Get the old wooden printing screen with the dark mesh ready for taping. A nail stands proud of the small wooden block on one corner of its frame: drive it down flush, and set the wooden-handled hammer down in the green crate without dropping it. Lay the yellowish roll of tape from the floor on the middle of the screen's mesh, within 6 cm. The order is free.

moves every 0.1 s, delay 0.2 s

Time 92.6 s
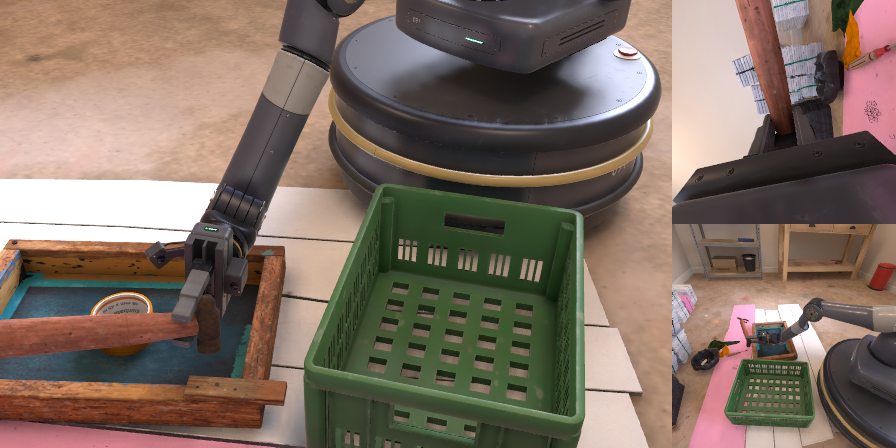C536 R458641396484500401489599502028e499571486

R500500502499503501500
R499511508502505501500
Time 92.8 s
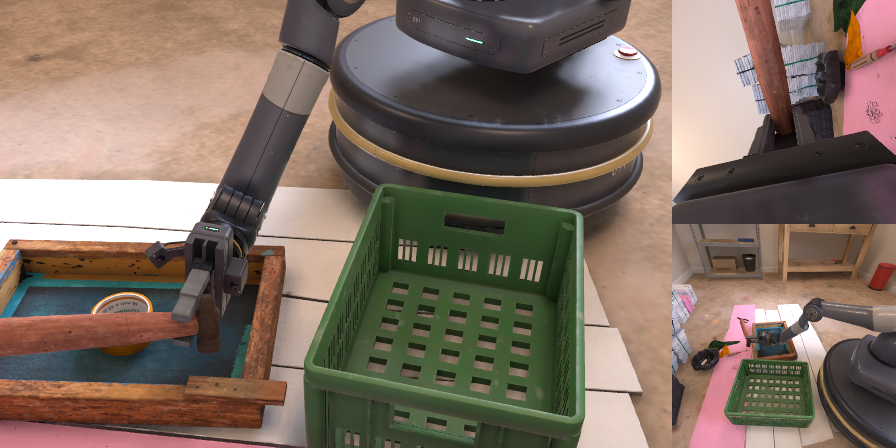C536 R458640396484499401489599501028e499571486

R496568522521503497500
R492620536538501493500
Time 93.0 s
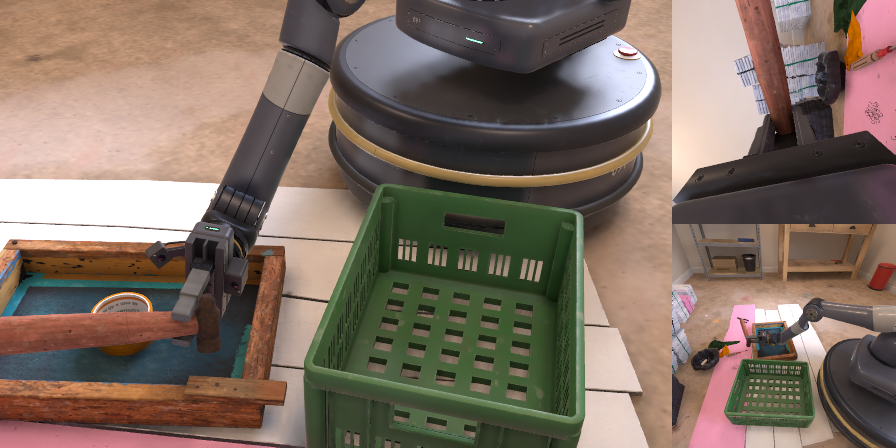C536 R458641397482499402488599501028e499570486

R497552517516500497500
R503429480477501505500
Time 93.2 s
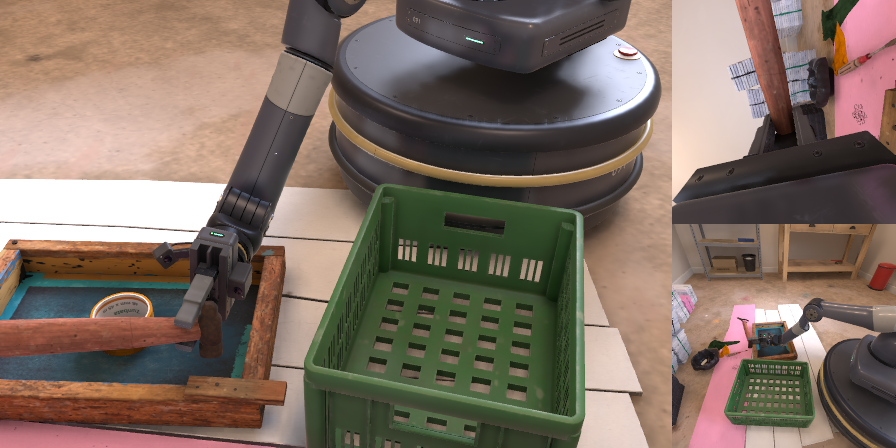C536 R457659402481519404492597521028e499579490

R504442481482501505500
R496551514517500498500
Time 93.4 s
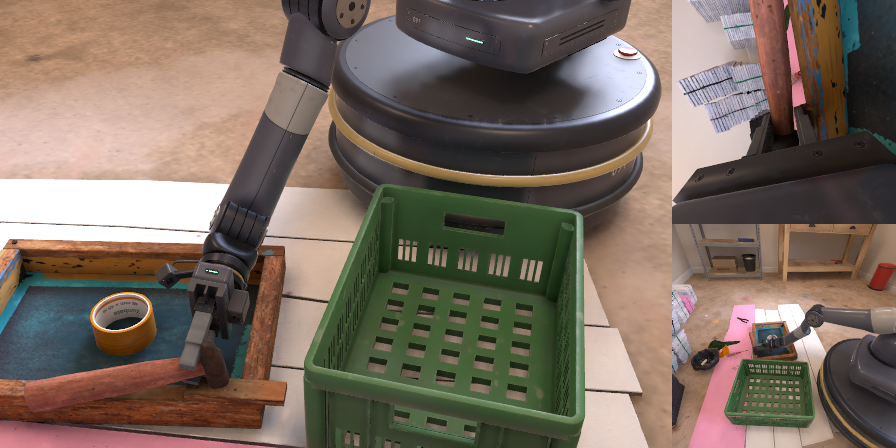C536 R457662404481522404493597524028e499574488

R495578524523500496500
R501474493490500502500
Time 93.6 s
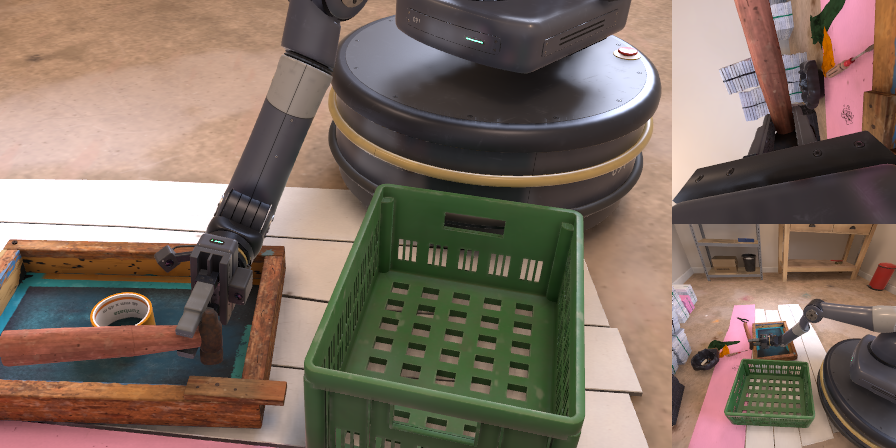C536 R458654401480515403491598517028e499577489

R508404471469500506500
R504418475475500506500
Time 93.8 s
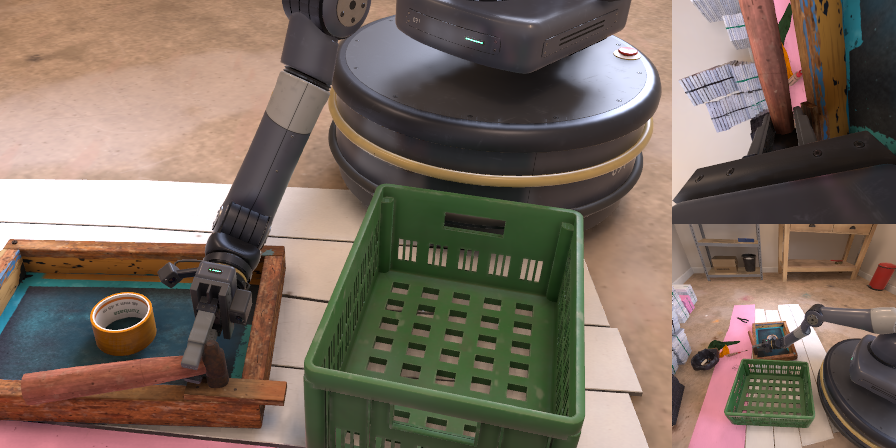C536 R456667405481527406494596529029e498577489

R502472492
hold
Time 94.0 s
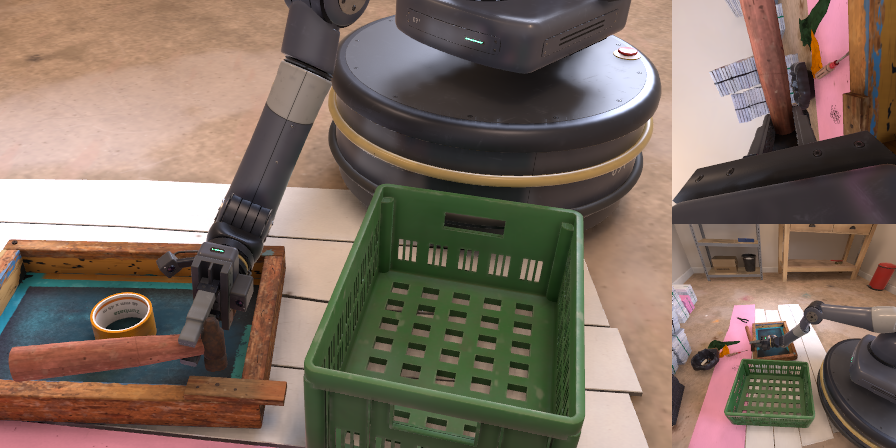C536 R458643398480502402488599504028e499570486

R499498499
R499500499499500500500
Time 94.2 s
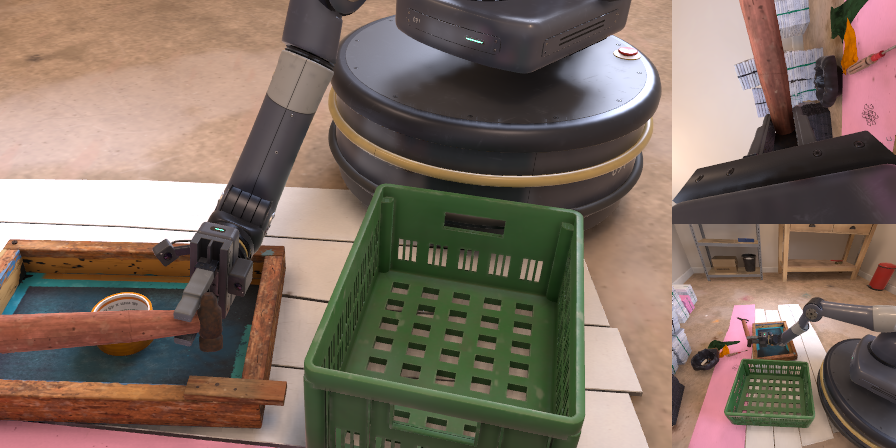C536 R458641398480499402488599501028e499570486

hold
hold
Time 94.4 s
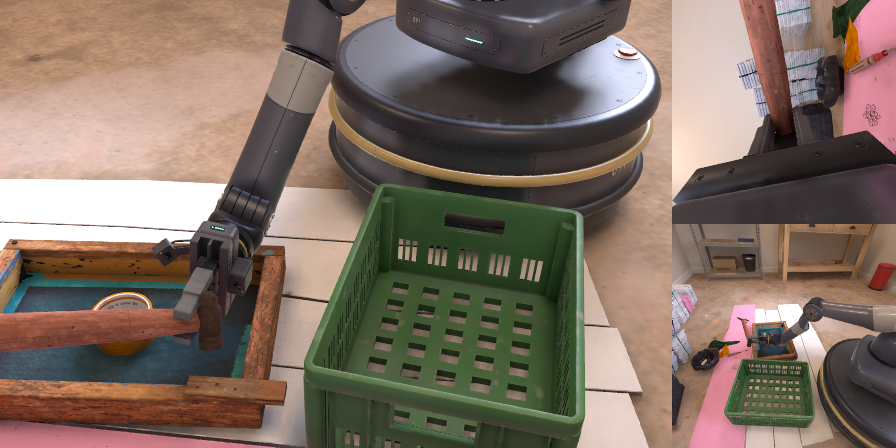C536 R458641397480499402488599501028e499570486

R506498495503500505500
R512495490508500511500
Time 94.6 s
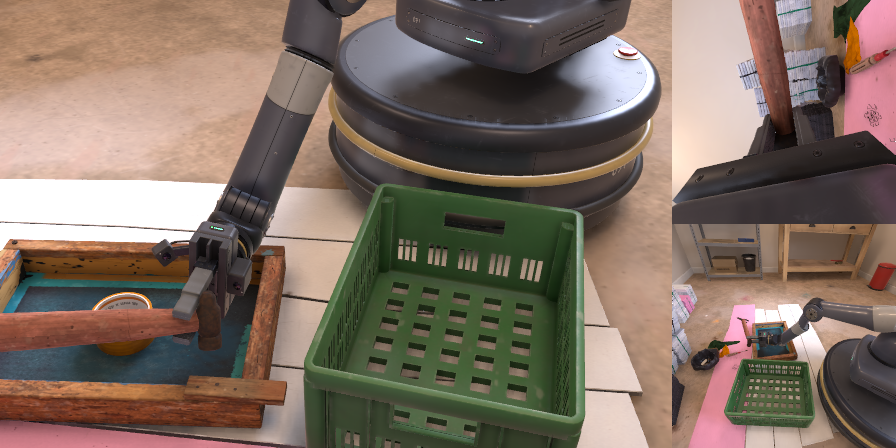C536 R458641397480498402488599501028e499570486

R520492485512499517500
R526491484515498520500
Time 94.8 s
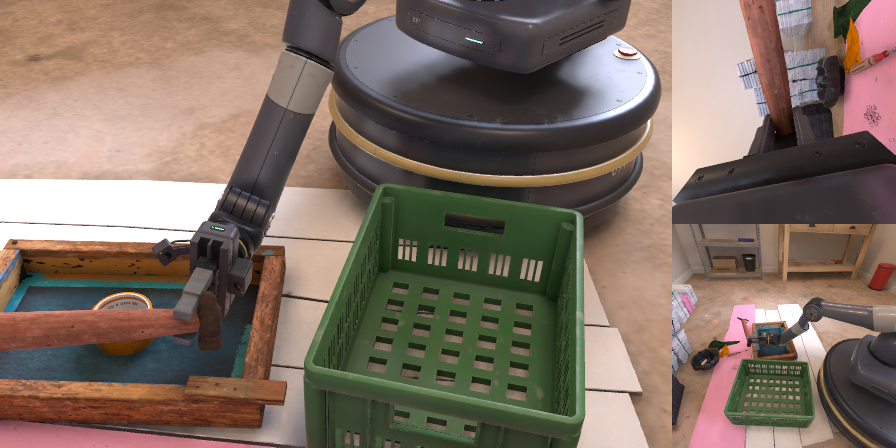C536 R460640396480500402483598504028e500566484

R530490486517496522500
R532489490517494523500
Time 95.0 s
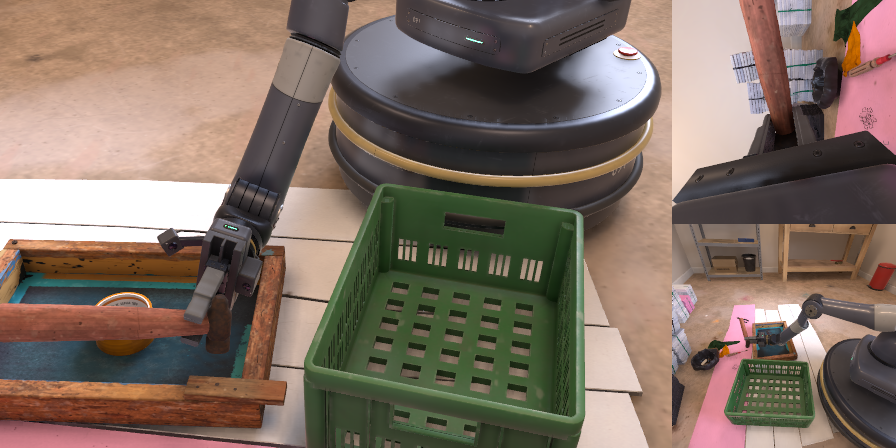C536 R465638393480508402470594514028e503559480

R534490494517493523500
R535490497517492522500
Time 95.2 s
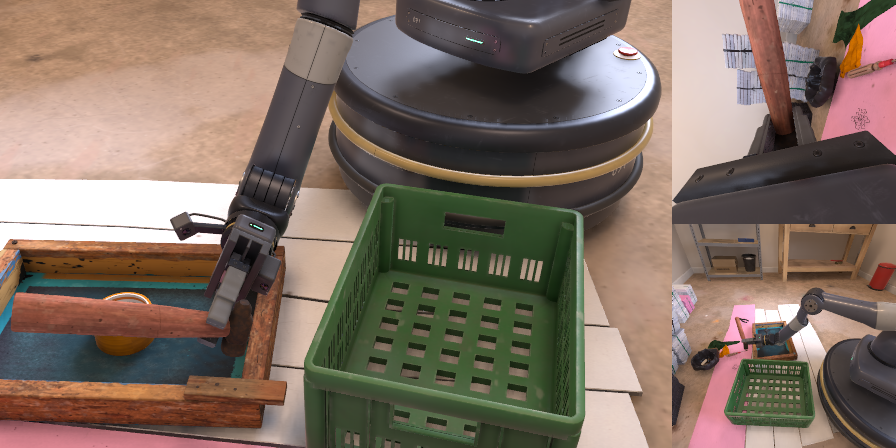C536 R471636390482518403454585524028e507549477

R537490501516491522500
R537490505516490522500
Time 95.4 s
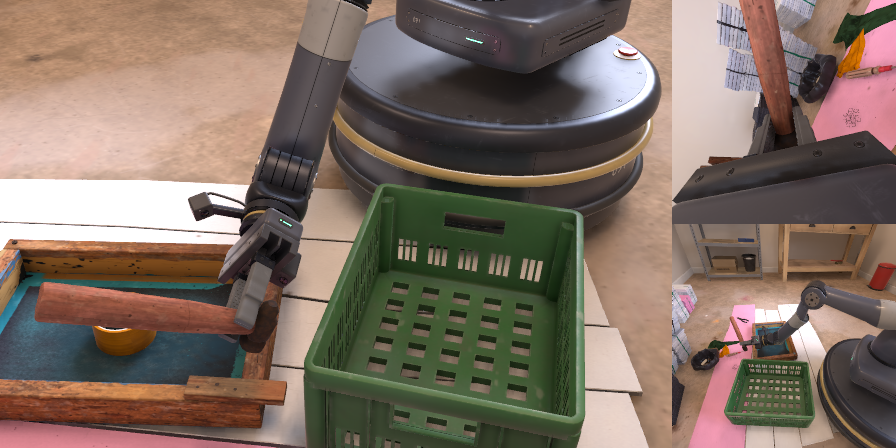C536 R479633389483527405439573532028e511541475

R538490509516488521500
R537491512516487520500
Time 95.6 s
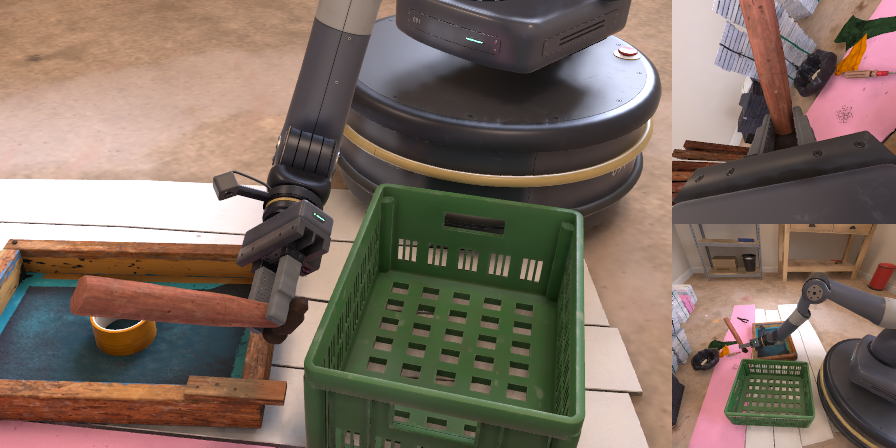C536 R487631390484536408426558535028e516532474

R537494516515486520500
R538498519516485520500
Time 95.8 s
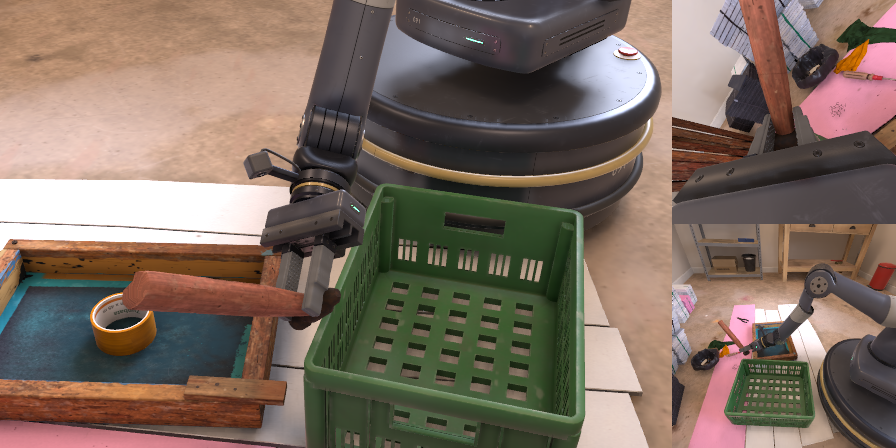C536 R495629392486545412416541534028e521524473

R537506523516484518500
R536514526516483517500
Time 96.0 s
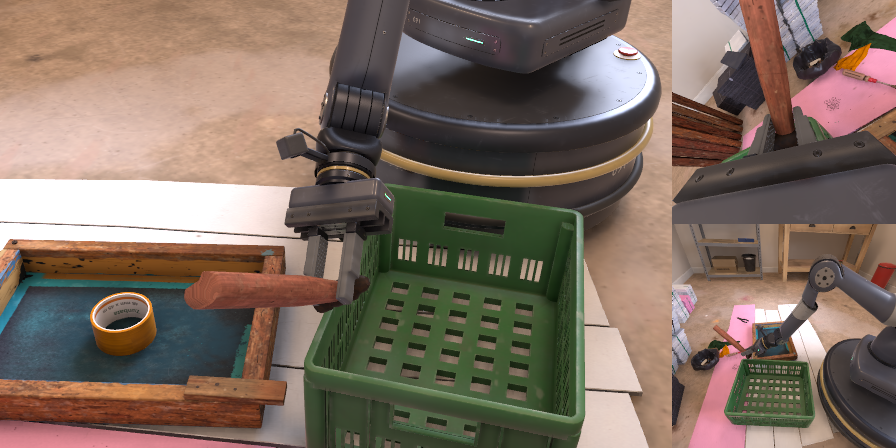C536 R503627396488554416407524529028e526517474

R535520529517482516500
R534522530517482515500
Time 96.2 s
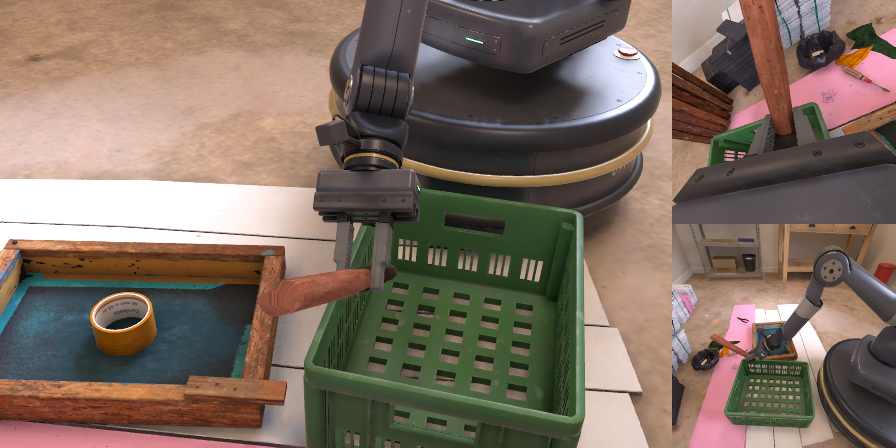C536 R512629401490563423402508519028e530514473

R532521532516481514500
R531522535516480513500
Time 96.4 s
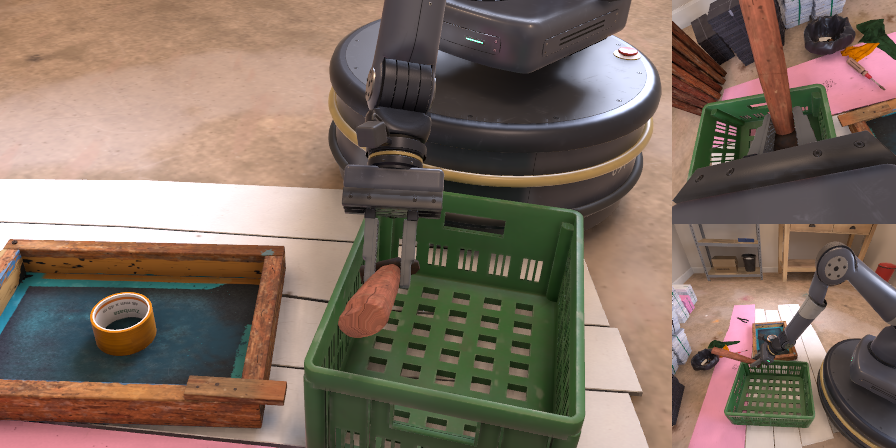C536 R519633407493571430400495506028e534512473

R528526537516481511500
R526533536516482509500
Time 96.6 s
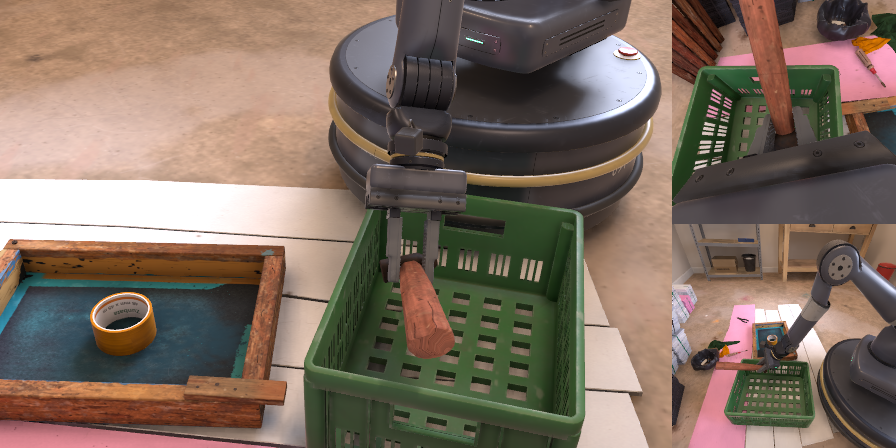C536 R526638414495579438402485490028e537511472

R518545528513487506500
R510555520509493502500
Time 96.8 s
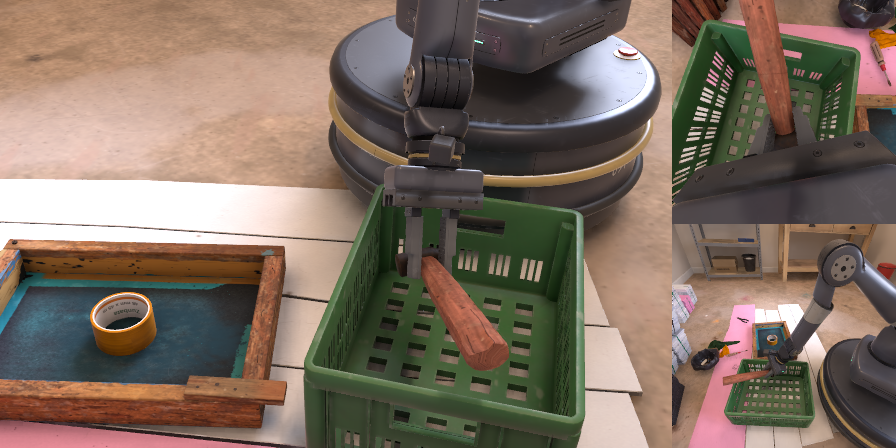C536 R532643422496585448406480474028e540513470

R504559514507498499500
R502556510505500499500
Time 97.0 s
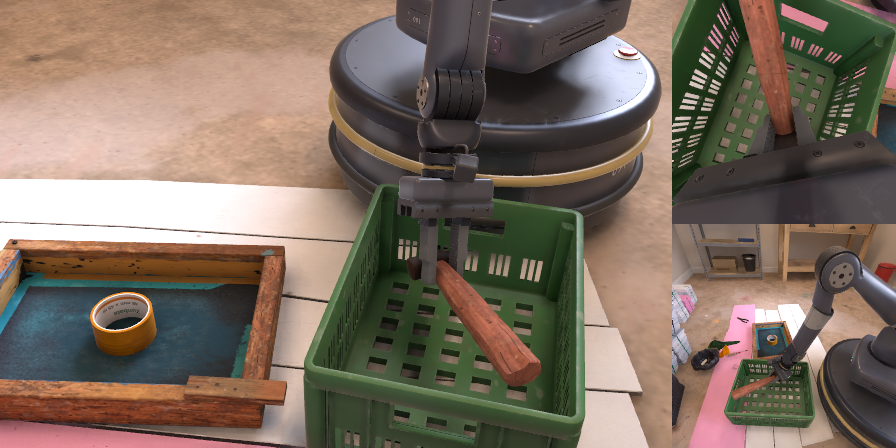C536 R536654428497590456409480464028e541522467

R502549507503500499500
R501538505502500500500
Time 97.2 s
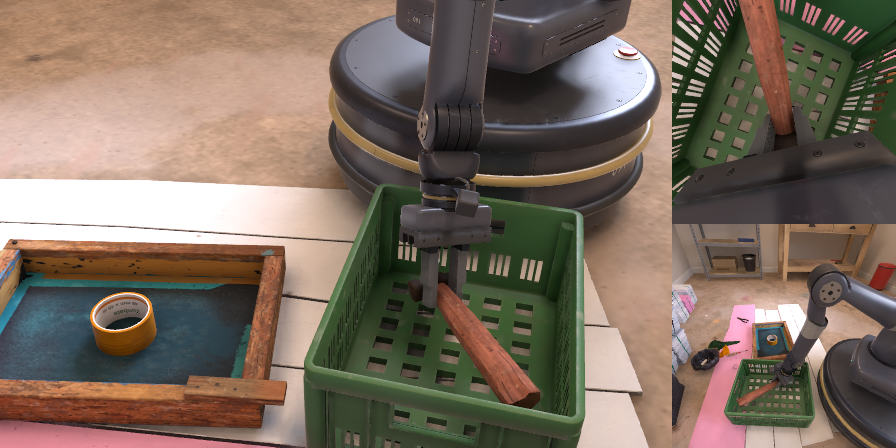C536 R537667430499592460409482462028e540533464

R500527504
R501519503501500500500
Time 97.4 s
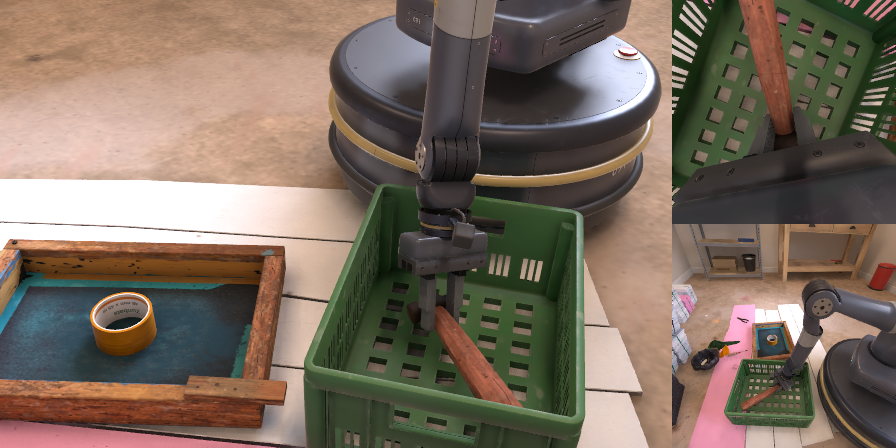C536 R537676432499592462409483462028e540541463

R501511501
R500504500
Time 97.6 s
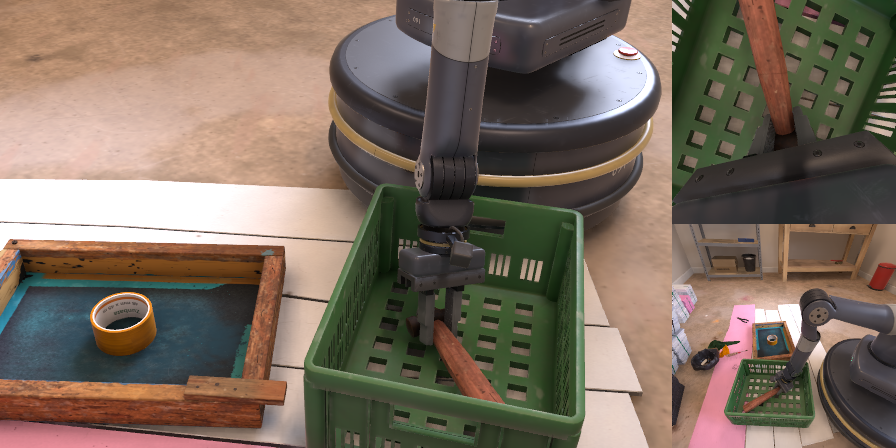C536 R537682433499593463409483462028e540545462

hold
hold
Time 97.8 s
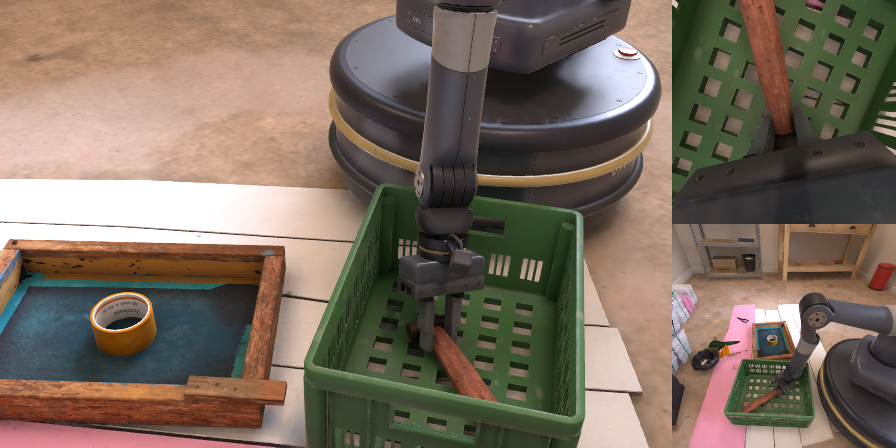C536 R537684433499593463409484462028e540546462

R500501500500501499500
R500503500
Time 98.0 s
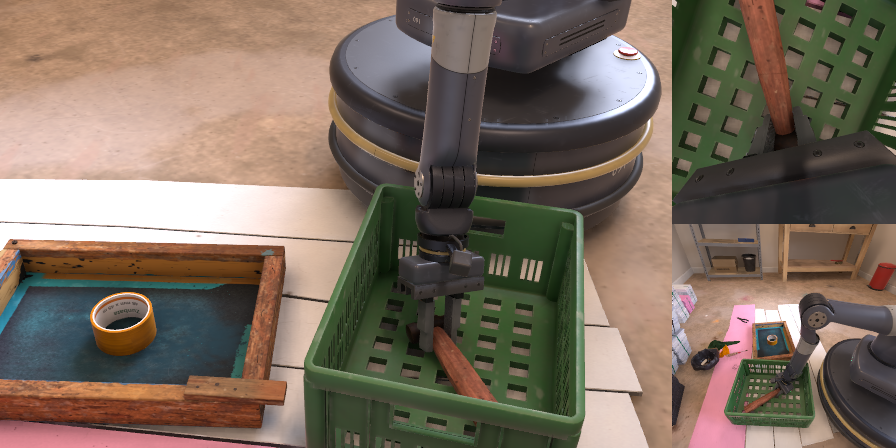C536 R537683433499593463409484462028e540546462

R499505500
R499506500
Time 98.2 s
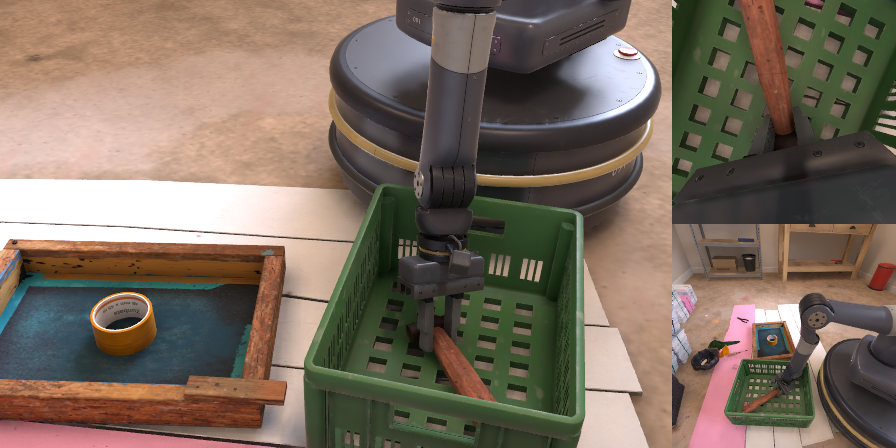C536 R537684433499593463409484463028e540546462

R500505500
R500505500
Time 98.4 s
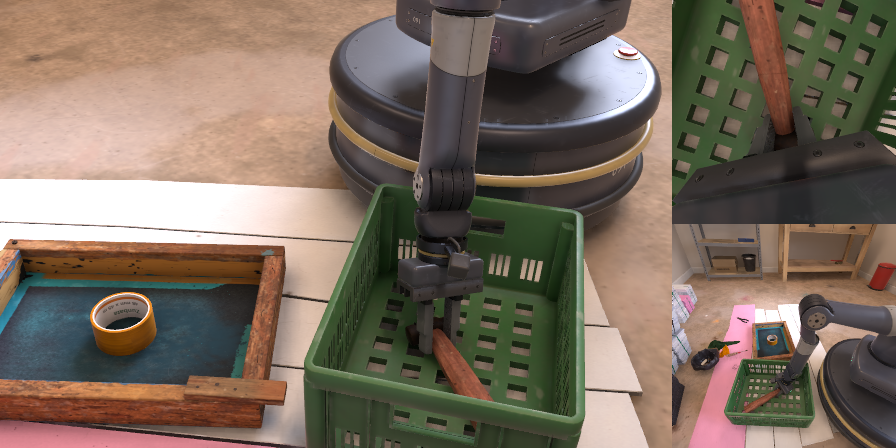C536 R537685433499593463409484463028e539548462

R499507500501500500500
R500501500500500500500
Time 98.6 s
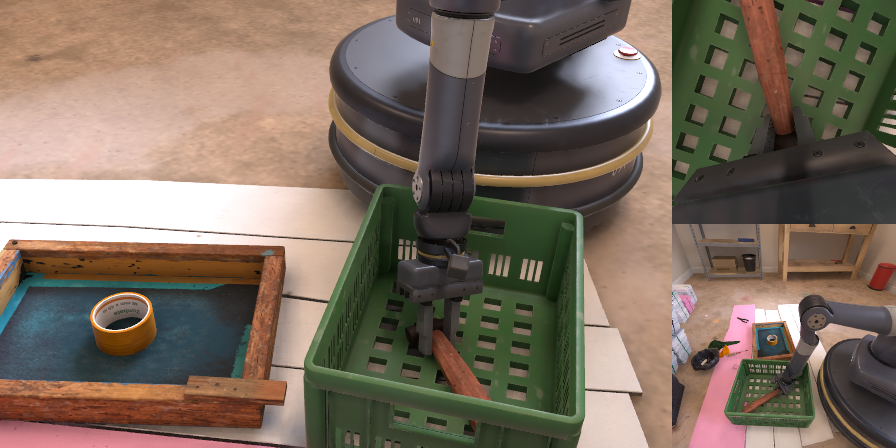C536 R537685433500593463409485462028e539548462

R500500499
hold
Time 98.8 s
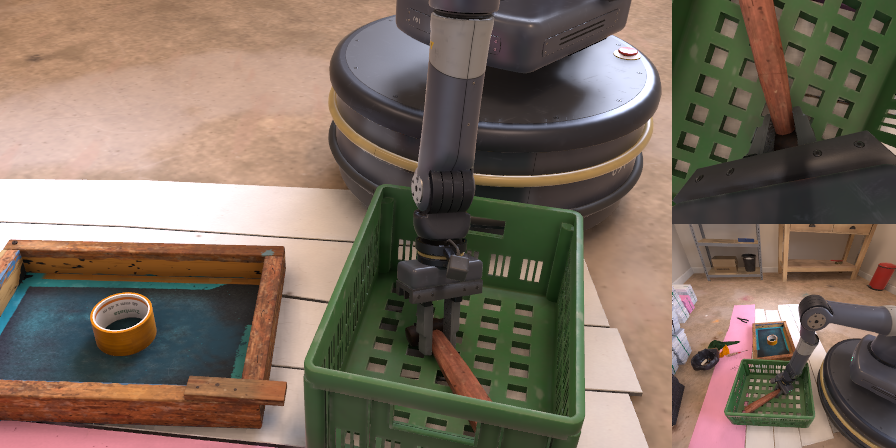C536 R537685433500593464408485462028e539548462

hold
hold
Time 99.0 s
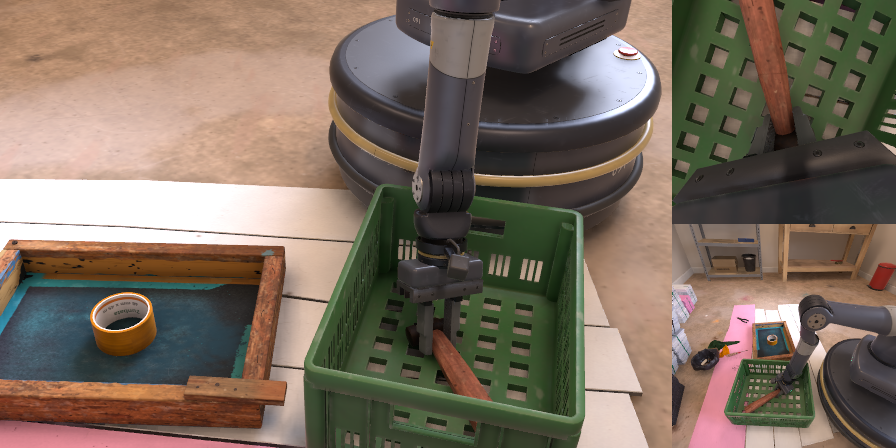C536 R537685433500593464409485462028e539548462

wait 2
R499500499500500500517
R499499499
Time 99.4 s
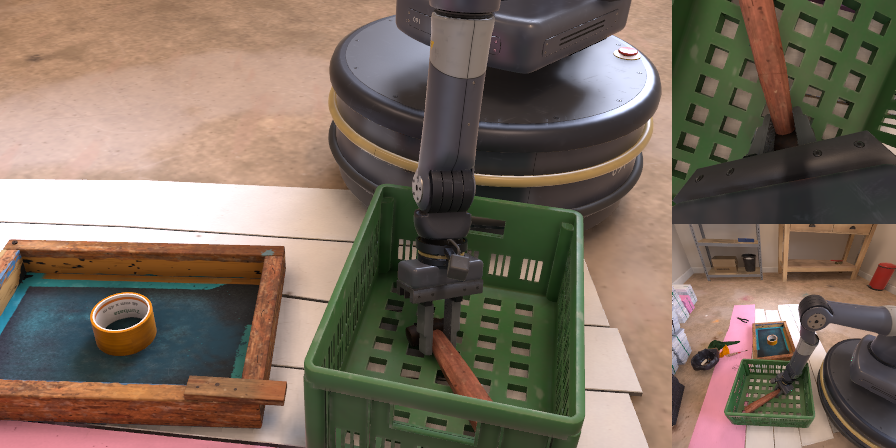C536 R537685433500593463409485462028e539548462

R499490499
R500479499
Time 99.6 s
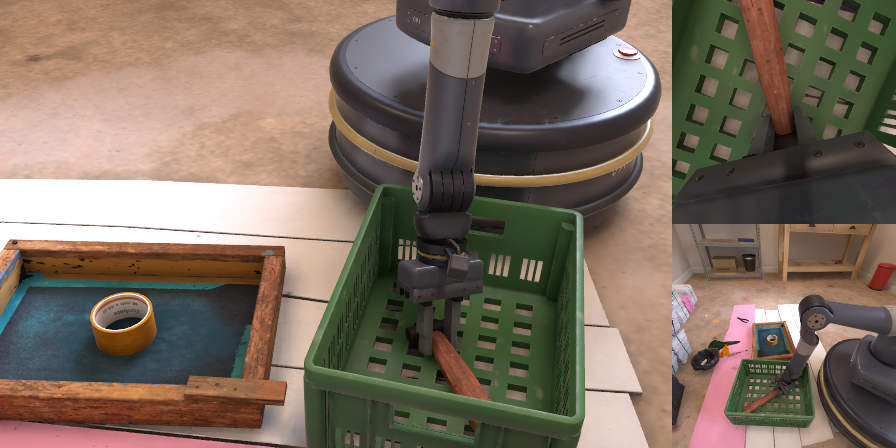C536 R537685433500593463409485462038e539547462

R500465498
R501455499
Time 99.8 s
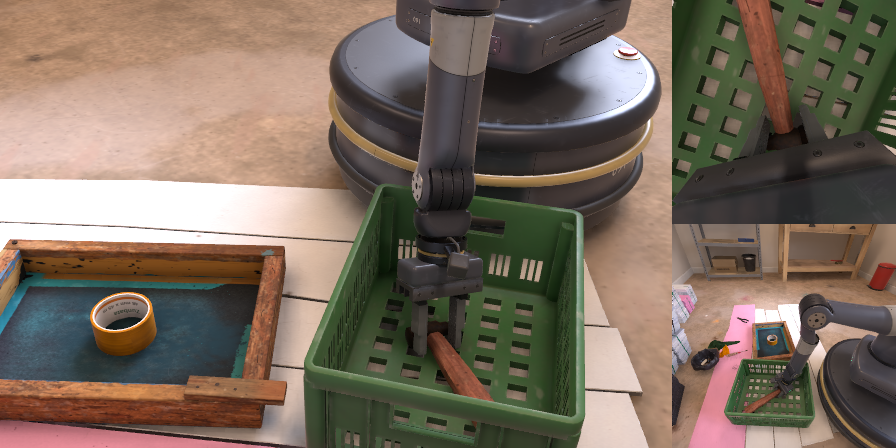C536 R537682433500593463409485463045e539543462

R501449499
R501448500501500499518
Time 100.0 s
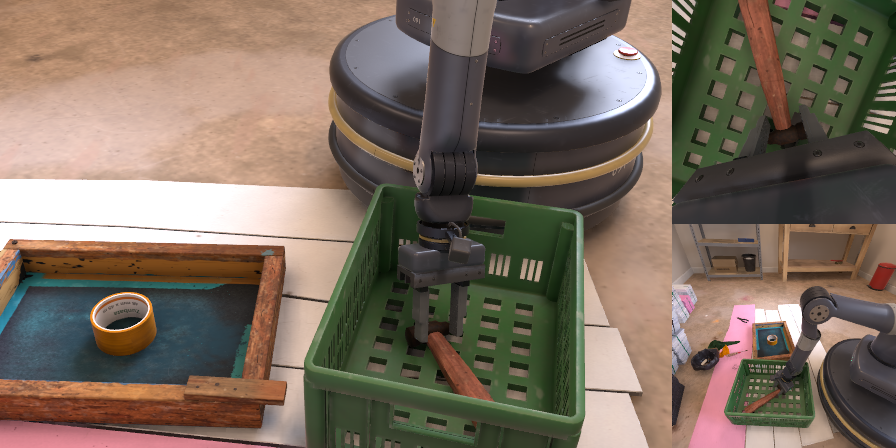C536 R537673433500593463409485463045e540533464

R501450503
R501453505501500500539
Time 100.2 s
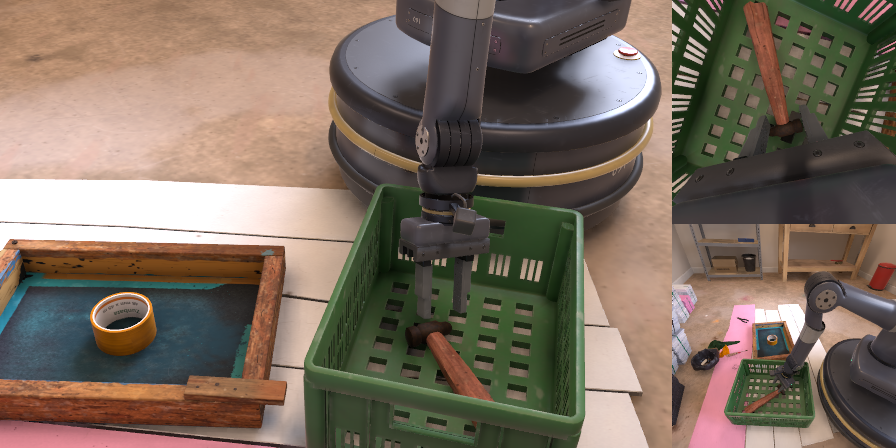C536 R537661433500593463409485463045e541522467

R502460507
R502464507500500499540
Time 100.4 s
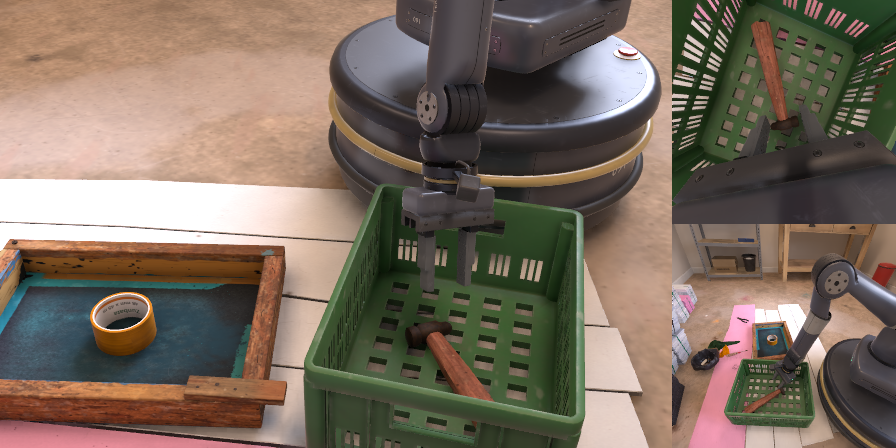C536 R538650434500593464408486463045e542512471

R501469508500500499540
R500473508501500500540
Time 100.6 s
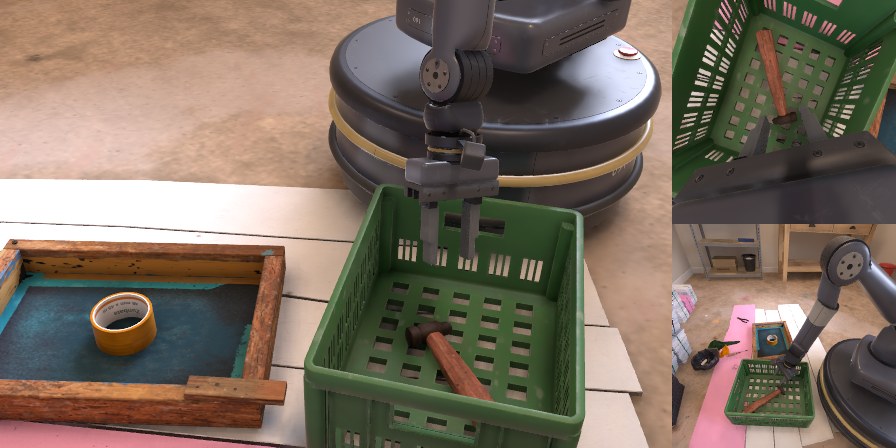C536 R538642435500593464408485462046e543504475

R500479507501500501540
R500486505501500501540
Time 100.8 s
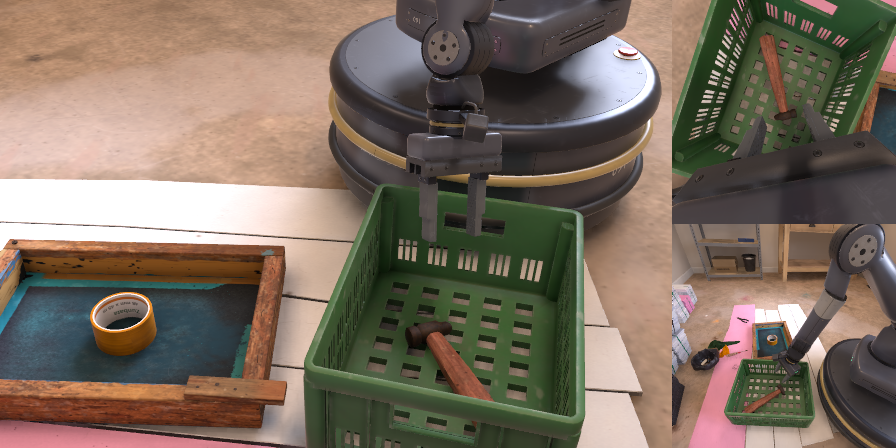C536 R538635437500593463408486463064e543498479

R500493502501500500532
hold
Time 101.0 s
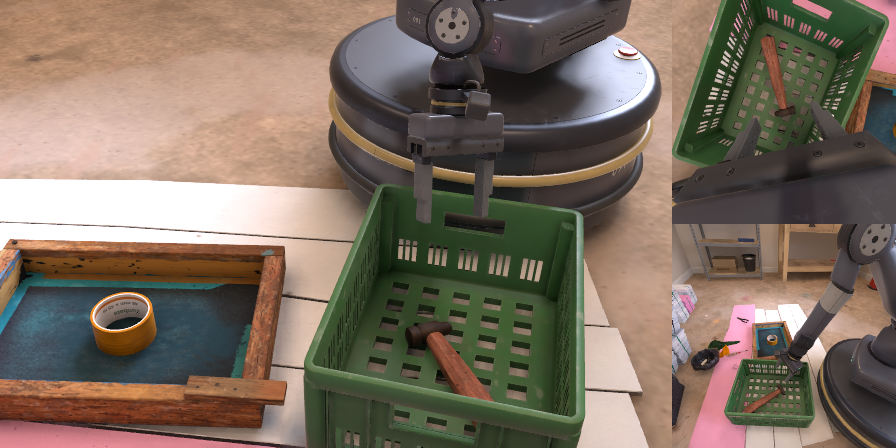C536 R538630439499593463409485463082e544495481

hold
hold
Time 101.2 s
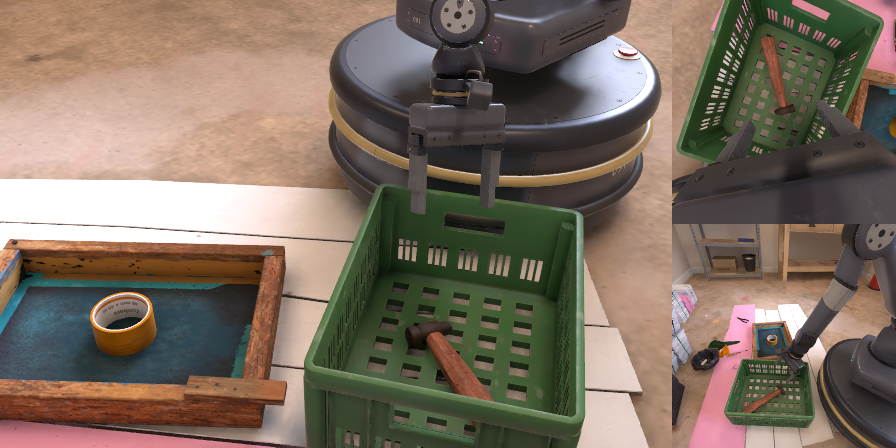C536 R538629440499593464409485463100e544494482

hold
R500501499500500500500
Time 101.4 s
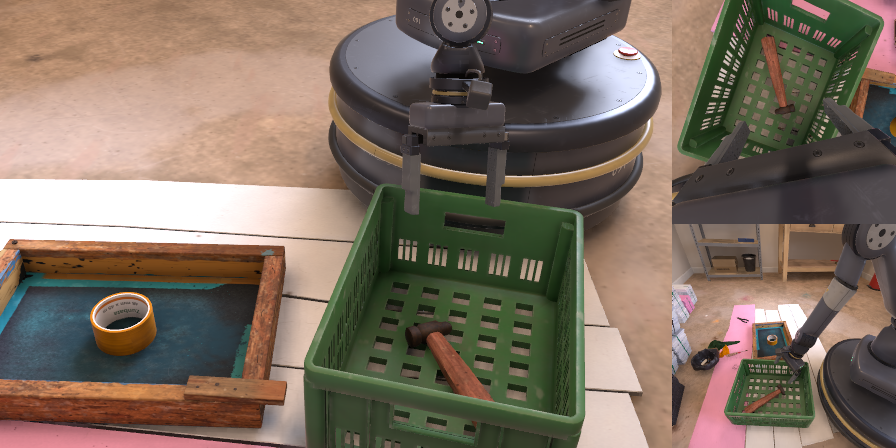C536 R538629440499593464408485463110e544494482

hold
hold
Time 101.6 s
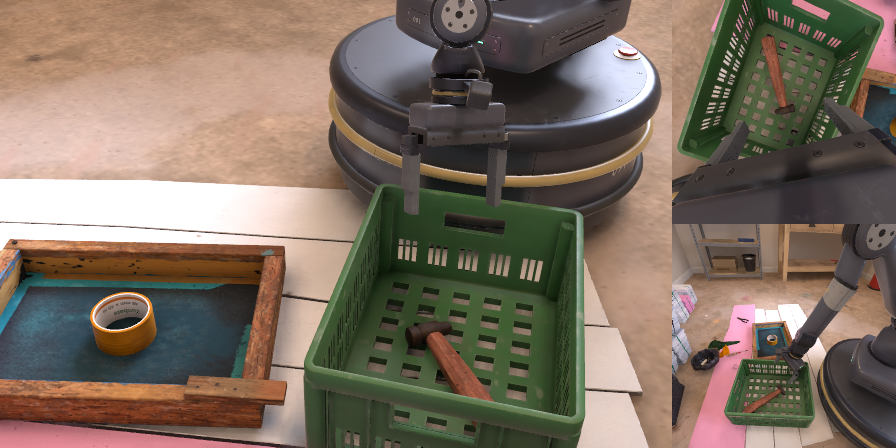C536 R538629439499593464408485463110e544494482

hold
R499500498
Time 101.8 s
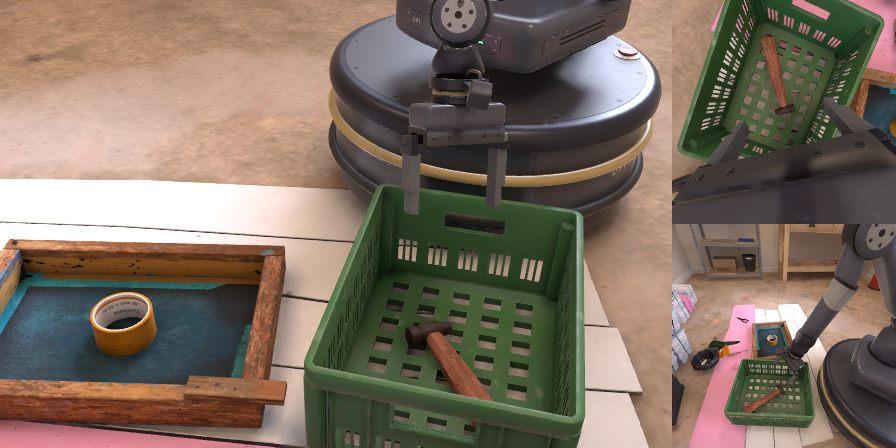C536 R538629440499593464408485463110e544494482

hold
hold
R500501499
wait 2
